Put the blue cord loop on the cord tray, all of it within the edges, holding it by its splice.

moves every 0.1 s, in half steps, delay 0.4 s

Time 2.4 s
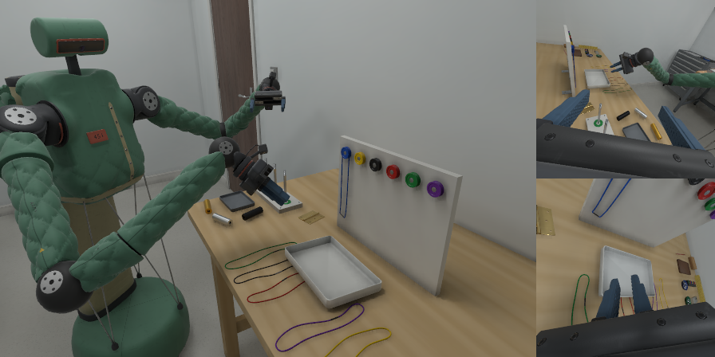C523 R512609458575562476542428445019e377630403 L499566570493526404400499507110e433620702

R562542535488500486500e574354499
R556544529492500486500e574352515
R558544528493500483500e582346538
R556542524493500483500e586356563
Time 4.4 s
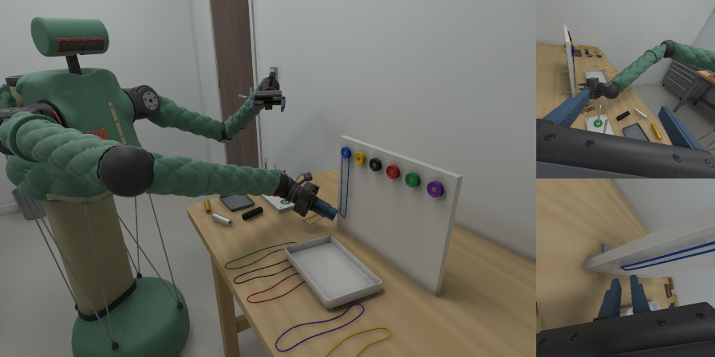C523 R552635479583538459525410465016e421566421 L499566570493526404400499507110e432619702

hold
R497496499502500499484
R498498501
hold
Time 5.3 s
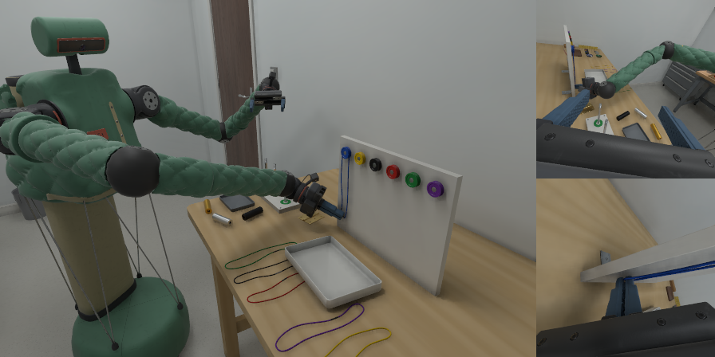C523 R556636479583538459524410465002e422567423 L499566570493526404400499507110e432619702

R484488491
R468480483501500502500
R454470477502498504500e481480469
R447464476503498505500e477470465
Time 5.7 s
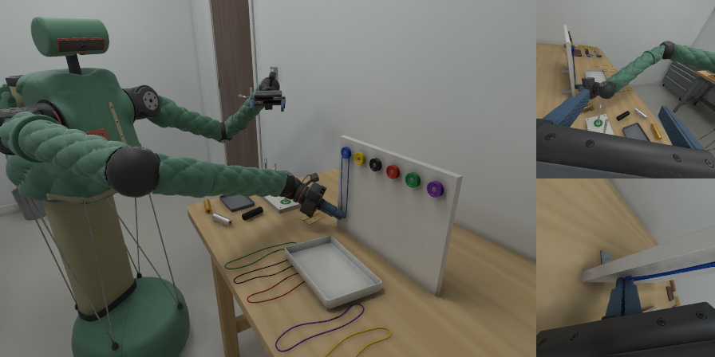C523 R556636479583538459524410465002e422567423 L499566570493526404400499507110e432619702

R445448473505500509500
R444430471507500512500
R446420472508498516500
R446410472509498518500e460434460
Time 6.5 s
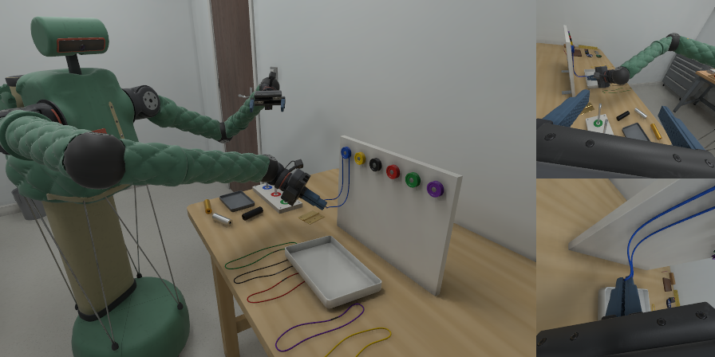C523 R539620471580548463533414461002e410553406 L499566570493526404400499507110e432619702

R475396486509498518500e478446493
R482396492508498516500e485448501
R488394495508498516500e490450507
R494390497510498515500e499454514
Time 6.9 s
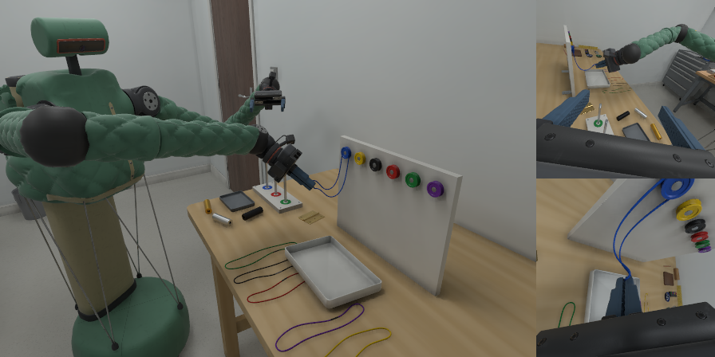C523 R530600466573561468545422456002e400537398 L499566570493526404400499507110e432620702

R499392498510498515500
R499392498508498516500
R499392498508498514500
R499396498507498512500
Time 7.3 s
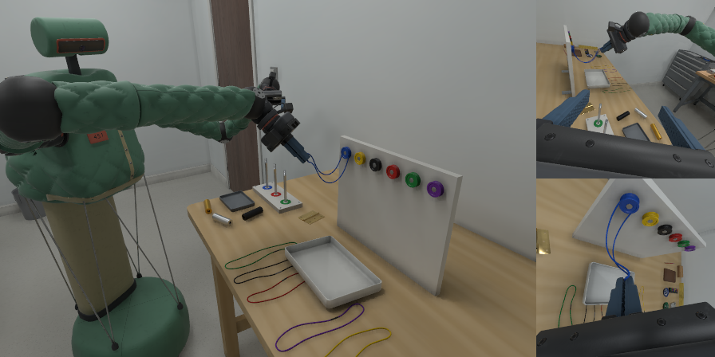C523 R526576464564572474556433451002e393522397 L499566570493526404400499507110e432620702

R499402498507500512500
R500408496506500511500
R500432484505498509500e511480521
R501462472504498507500
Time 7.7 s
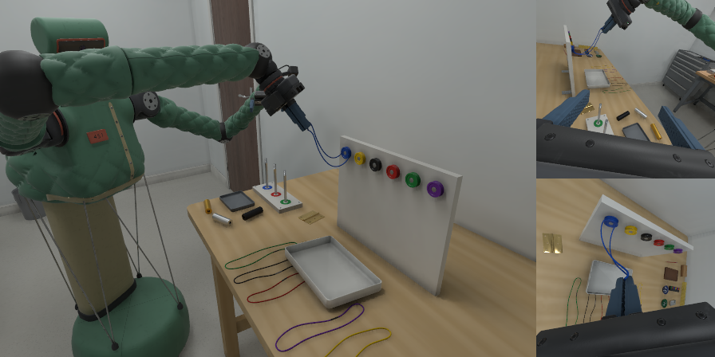C523 R526556463557579479563442448002e392515399 L499566570493526404400499507110e432620702

R502518461503500505500
R503570455
R502596453501500502500
R501596454503500501500
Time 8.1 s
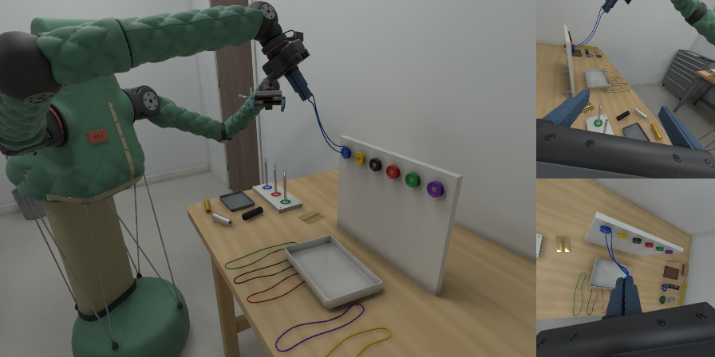C523 R527537461550585484568450447002e393507403 L499566570493526404400499507110e432620702

R500594457502500504500
R500592457e506552486
R501588459501498502500e507550487
R501576463503498501500e506546490
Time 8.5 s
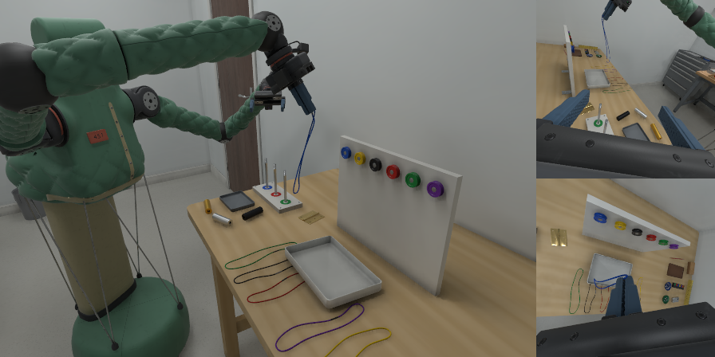C523 R528552452547587485569453446002e391517397 L499566570493526404400499507110e432620702

R498556471e509538495
R498534483
R498514492500500500500
R496504497
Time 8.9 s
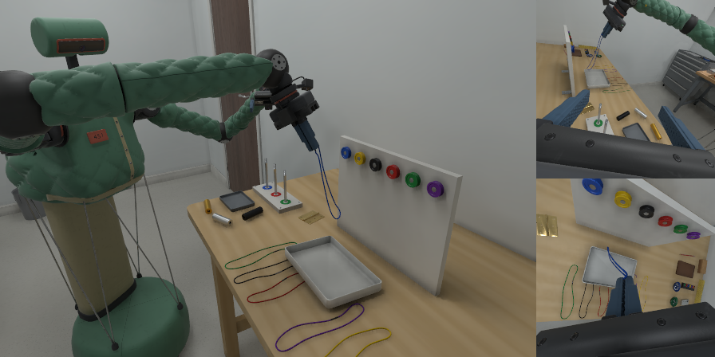C523 R529569445546588486571454446002e390524394 L499566570493526404400499507110e432620702

hold
hold
hold
hold
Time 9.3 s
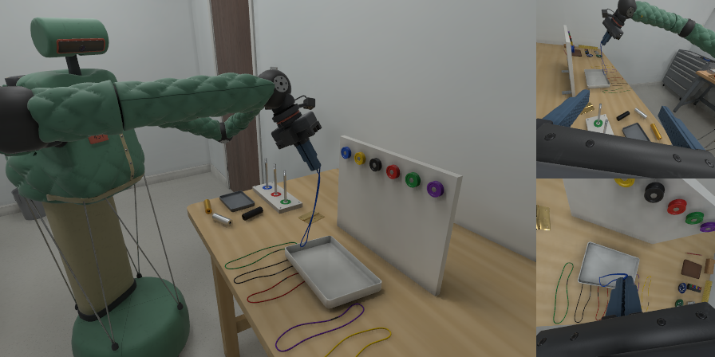C523 R529579440546588487571455446002e390529392 L499566570493526404400499507110e432620702

R496496500
R495494498
hold
hold
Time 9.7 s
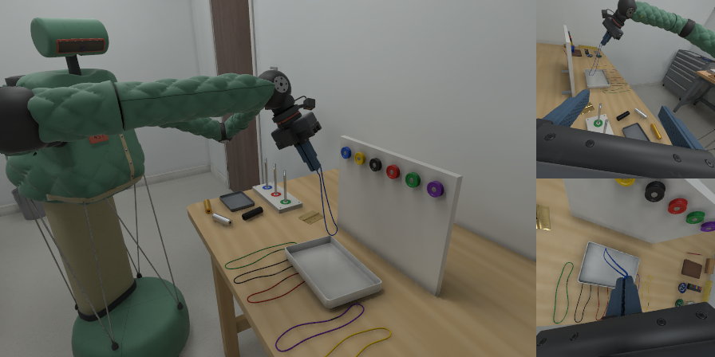C523 R529579440546588487571455446002e390529392 L499566570493526404400499507110e432620702

hold
hold
hold
hold
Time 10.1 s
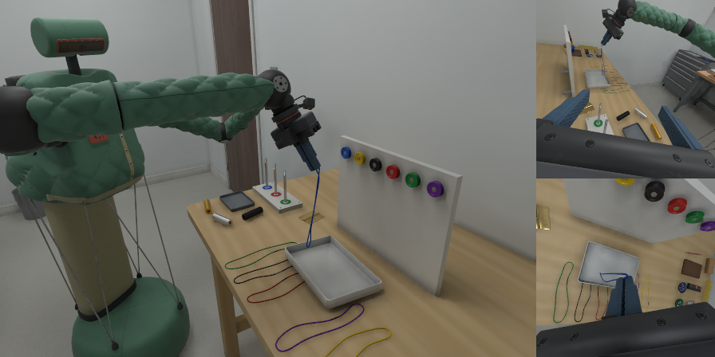C523 R529578440546588487571455446002e389529391 L499566570493526404400499507110e432620702

hold
hold
hold
hold
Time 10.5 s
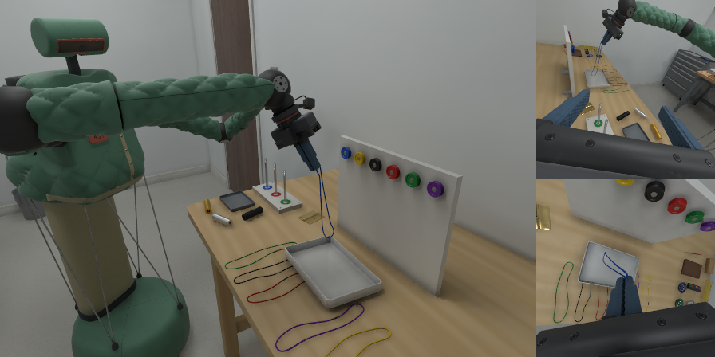C523 R529578440546588487571455446002e389529391 L499566570493526404400499507110e432620702

hold
hold
hold
hold
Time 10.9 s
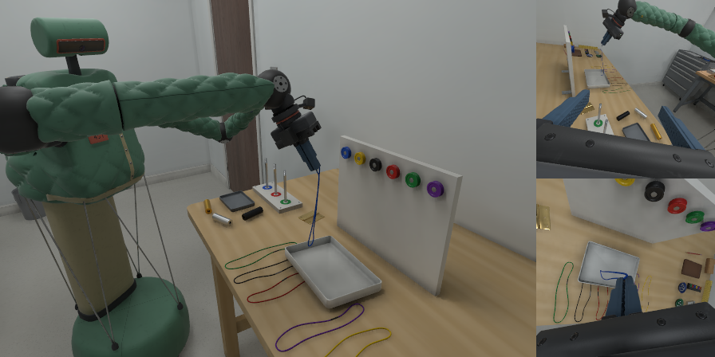C523 R529578440546588487571455446002e389529391 L499566570493526404400499507110e432620702

hold
hold
hold
hold
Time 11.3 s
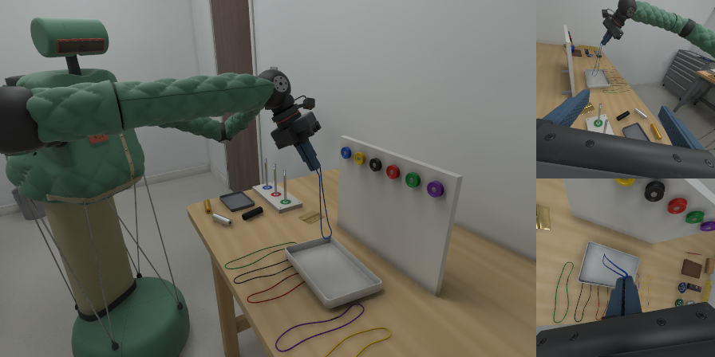C523 R529578440546588487571455446002e389529391 L499566570493526404400499507110e432620702

hold
hold
hold
hold
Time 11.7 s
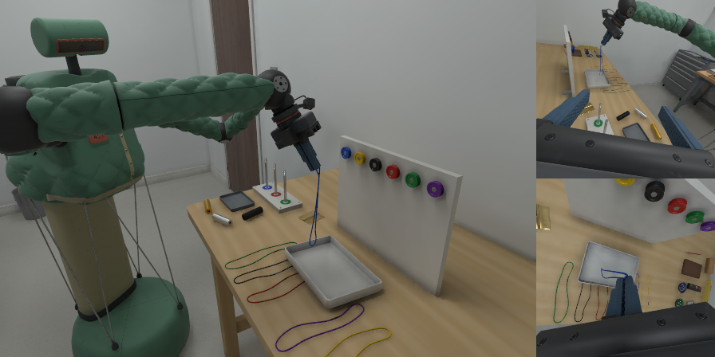C523 R529578440546588487571455446002e389529391 L499566570493526404400499507110e432620702

hold
hold
hold
hold
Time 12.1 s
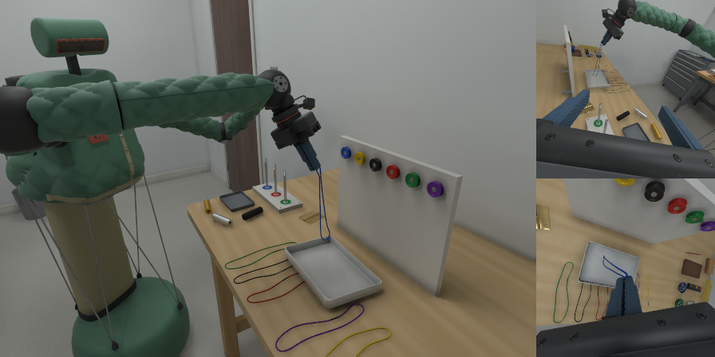C523 R529578440546588487571455446002e389529391 L499566570493526404400499507110e432620702

hold
hold
hold
hold
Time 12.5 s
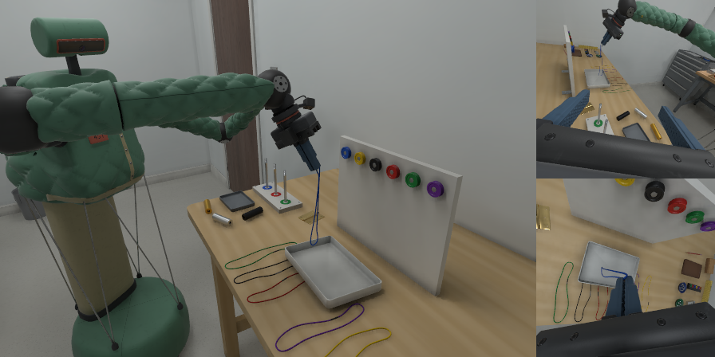C523 R529578440546588487571455446002e389529391 L499566570493526404400499507110e432620702

hold
hold
hold
hold
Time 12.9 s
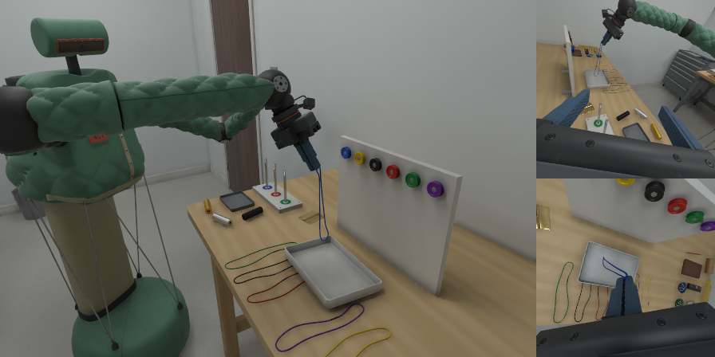C523 R529578440546588487571455446002e389529391 L499566570493526404400499507110e432620702

hold
R497514499
R496534500501500502500
R497560499
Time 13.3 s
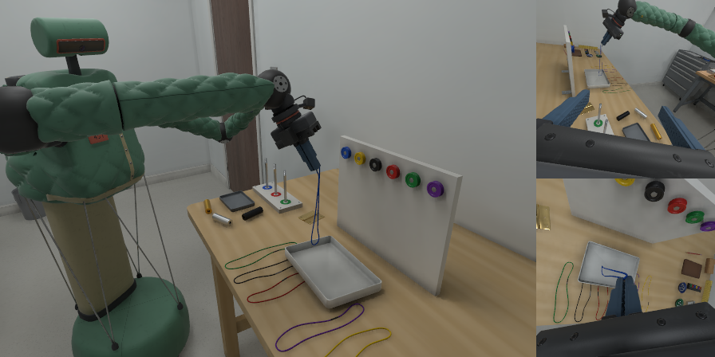C523 R529578440546588487571455446002e389529391 L499566570493526404400499507110e432620702

R499576498501500502500
R501588493501500502500
R505588484501500502500
R508586473501500502500e520548508
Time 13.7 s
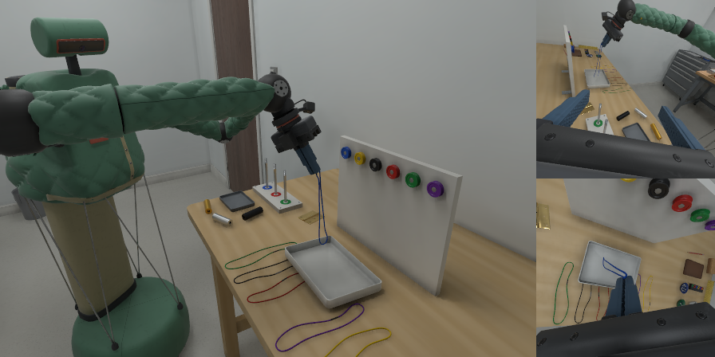C523 R529584440545588487571456445002e390533391 L499566570493526404400499507110e432620702

R513578468
R514572463500500500500
R515574460
R517570459501500502500
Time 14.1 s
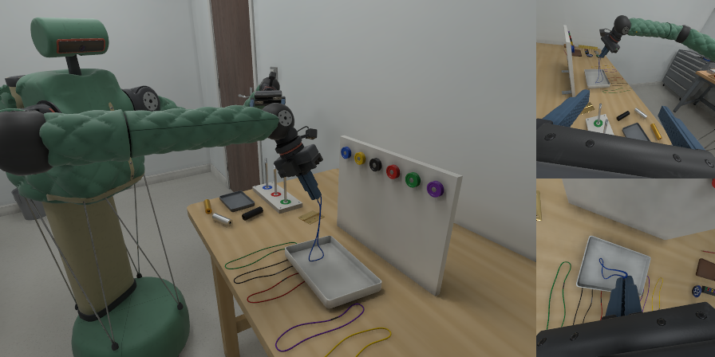C523 R530603438543589488572458445002e392542391 L499566570493526404400499507110e432620702

R515566460
R517560459
R516558458
R516552458500500500500
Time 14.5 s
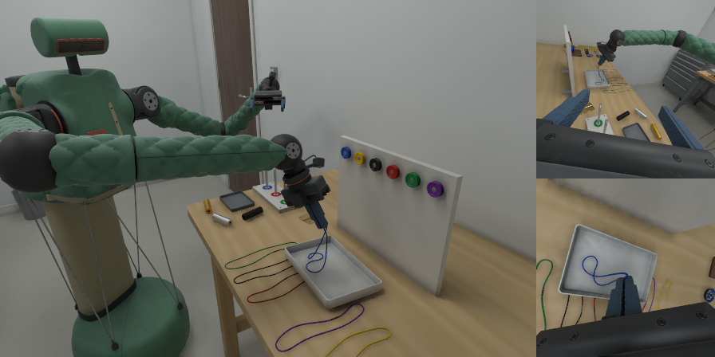C523 R534620430542590488573458445002e394551391 L499566570493526404400499507110e432620702

R517550459
R516546462501500502500
R514542467
R509530475
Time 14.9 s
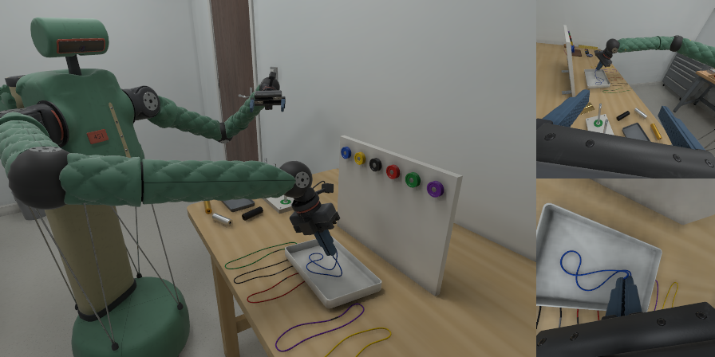C523 R538633421541590488573459445002e396559392 L499566570493526404400499507110e432620702

R503522485e519516519
R501508493e518508517
Re515510515
hold
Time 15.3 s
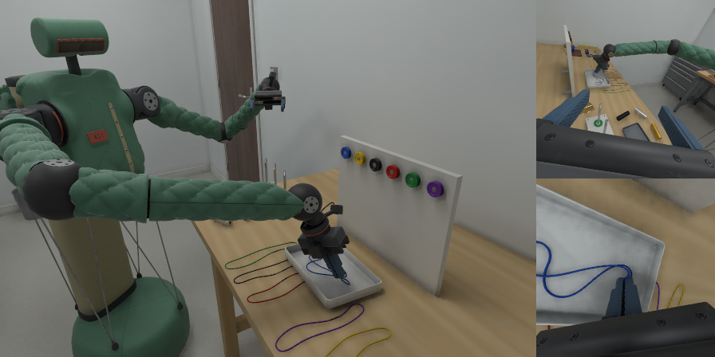C523 R542643414540591489574461445002e398565395 L499566570493526404400499507110e432620702

hold
hold
R497498499500500500512
hold
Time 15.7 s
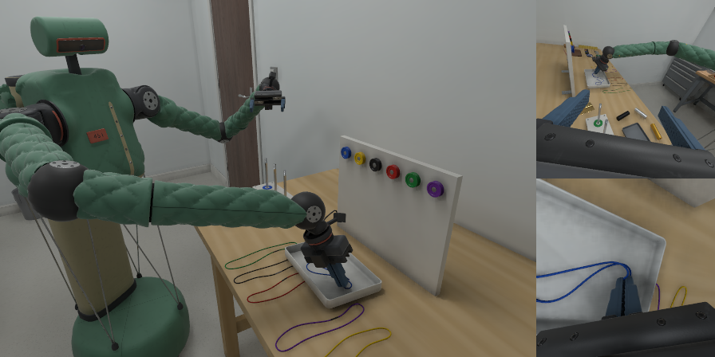C523 R543646413540591489573460445002e399565395 L498566570493526404400499507110e432620702

R496496500
hold
R493488499500500500504
R488476499
R481458499500500500507
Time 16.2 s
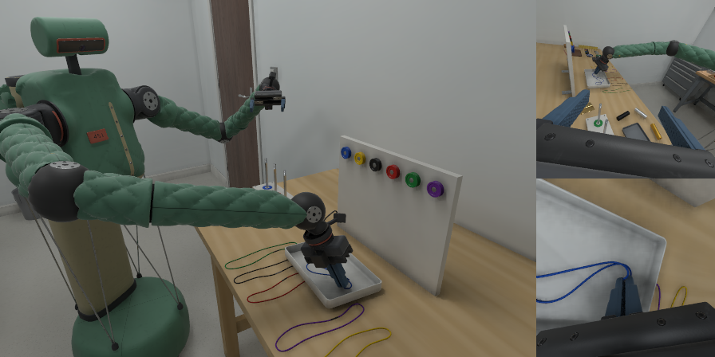C523 R543646413540591489574461445014e399565395 L499566570493526404400499507110e432620702

R473444501
R468430499500500500505
R462418500
R459412499500500500505
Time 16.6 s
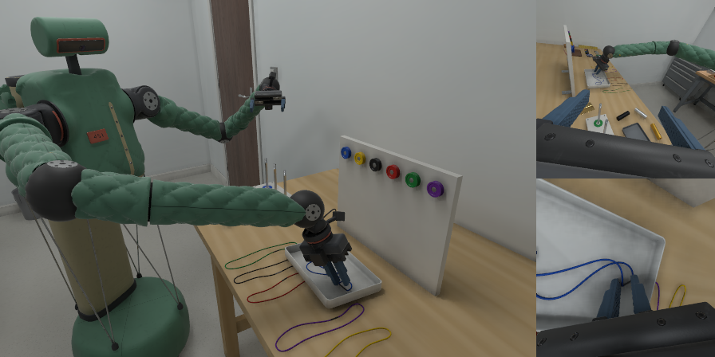C523 R541643413540591489574461445025e397562393 L499566570493526404400499507110e432620702

R460410501
R462414500500500500504
R466426500
R470440500e491472496
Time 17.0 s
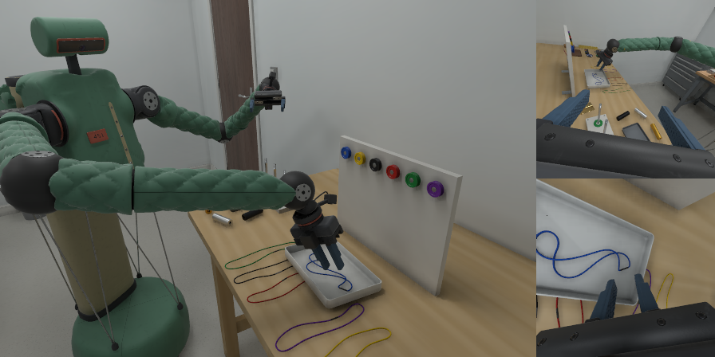C523 R536630413540591488573460445030e391556389 L499566570493526404400499507110e432620702

R479458500
R488472499
hold
hold
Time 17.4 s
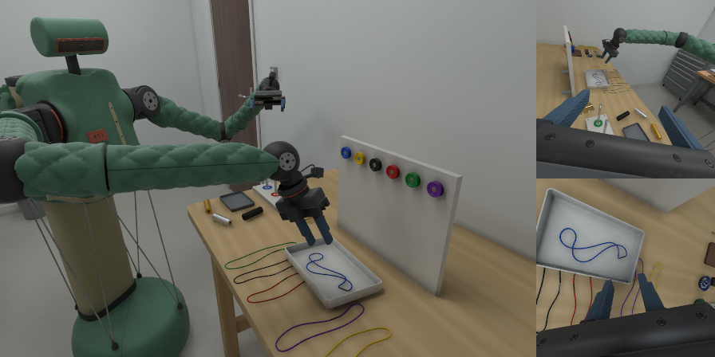C523 R527611413541591488573460445039e383546383 L499566570493526404400499507110e432620702

hold
R496496500
R496496500
hold
